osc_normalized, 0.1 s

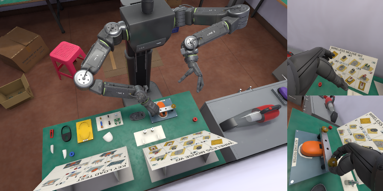R 448 -112 80, -1 0 -100, 76 65 -1, 22, tips 9 22 104, 20 56 105, 5 57 106, -8 33 51, -18 33 46. L 502 36 371, 42 -62 -66, -85 -53 -5, 81, tips 13 10 103, 18 -89 104, 3 -89 105, -11 -90 102, -24 -88 86. Base. Camera 823 -335 1028, -46 19 -87, 37 93 0

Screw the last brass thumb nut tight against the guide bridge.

[0.000, 0.001, -0.003, -0.004, -0.003, -0.115, 0.86, 0.000, 0.000, 0.000, 0.000, 0.000, 0.000, 0.000, 0.000, 0.000, 0.000, 0.000, 0.000, -0.001, 0.000, -0.006, 0.000, 0.000, 0.000, 0.000, 0.000, 0.000, -1.00, 0.000, 0.000, 0.000, 0.000, 0.000, 0.000, 0.000, 0.000, 0.000, 0.000, 0.000, 0.000, 0.000, 0.000, 0.000, 0.000, 0.000, 0.000]
